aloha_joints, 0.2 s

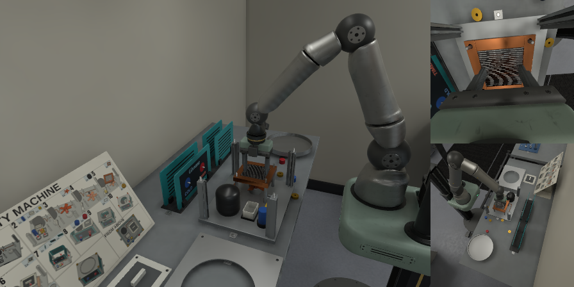R joints -5 18 4 122 -2 41 98, 451 58 118, 0 0 -100, -100 -3 0, 72. Torso joints 510. Base. Camera 174 906 671, 42 -79 -44, -90 -44 -5
[-0.084, 0.313, 0.065, 2.121, -0.032, 0.709, 1.716, 0.66, 0.510, 0.000, 0.000, 0.000]

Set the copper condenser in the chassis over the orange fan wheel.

[-0.084, 0.313, 0.065, 2.121, -0.032, 0.709, 1.716, 0.56, 0.510, 0.000, 0.000, 0.000]
